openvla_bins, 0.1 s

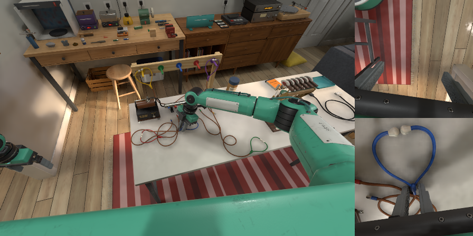R 25 54 809, -25 74 63, 60 63 -50, 18. L -593 205 619, 0 62 79, -99 8 -6, 110. Base. Head -6 52. Camera 691, 0 -61 -79

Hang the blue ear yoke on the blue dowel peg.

128 129 128 128 128 128 41 128 128 128 128 128 128 255 128 128 128 128 128
